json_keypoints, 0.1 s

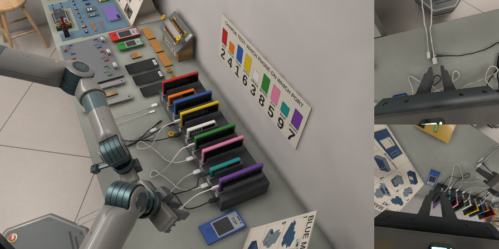R 593 -387 260, 51 15 -85, -27 96 1, 25. L 535 -158 57, 21 -1 -98, 5 100 0, 26. Base. Camera 435 -801 1122, 26 60 -75, 92 -40 0
{"right": {"points": [531.5, -404.3, 362.0, 598.7, -408.2, 260.1, 586.8, -365.1, 260.4]}, "left": {"points": [509.0, -156.9, 173.9, 535.9, -134.9, 56.8, 533.3, -180.5, 56.6]}, "base": [0.0, 0.0, 0.000]}

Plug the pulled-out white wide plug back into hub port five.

{"right": {"points": [531.4, -404.3, 362.3, 598.6, -408.3, 260.5, 586.7, -365.1, 260.8]}, "left": {"points": [484.7, -158.2, 147.1, 531.5, -138.4, 36.0, 528.6, -184.1, 36.1]}}
